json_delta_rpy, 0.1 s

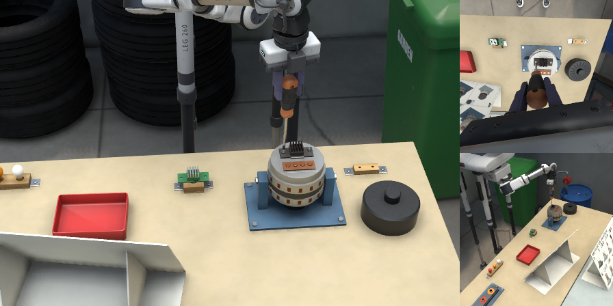R 664 49 324, 1 1 -100, -25 97 1, 31. Base. Camera 1876 -158 1261, -74 5 -67, 8 100 0

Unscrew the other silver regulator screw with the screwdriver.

{"arm": {"position": {"x": -0.2, "y": -1.5, "z": -0.2}, "rotation": {"roll": 0.0, "pitch": -0.1, "yaw": -12.6}, "grip": 0.20}}
